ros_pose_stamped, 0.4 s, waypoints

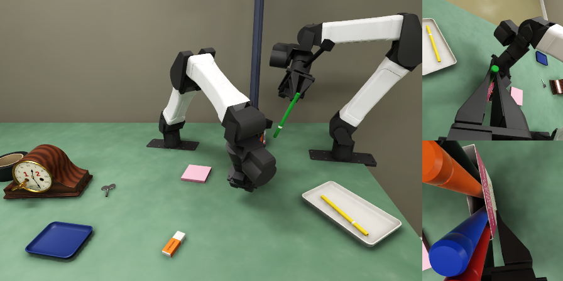R 241 32 40, -46 12 -88, 26 97 0, 11. L 200 125 249, 82 -20 -54, 1 -93 36, 9. Camera 871 71 464, -86 -23 -46, -23 97 -5
right_pose: {position: {x: 0.2414, y: 0.0321, z: 0.0400}, orientation: {x: -0.128, y: -0.961, z: -0.030, w: 0.242}}
right_gripper: {position: 0.0114}
left_pose: {position: {x: 0.2005, y: 0.1245, z: 0.2485}, orientation: {x: 0.872, y: 0.088, z: 0.454, w: 0.161}}
left_gripper: {position: 0.0087}

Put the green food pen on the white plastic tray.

right_pose: {position: {x: 0.2411, y: 0.0290, z: 0.0392}, orientation: {x: -0.112, y: -0.962, z: -0.027, w: 0.248}}
right_gripper: {position: 0.0093}
left_pose: {position: {x: 0.2187, y: 0.1513, z: 0.2269}, orientation: {x: 0.846, y: 0.234, z: 0.447, w: 0.176}}
left_gripper: {position: 0.0056}
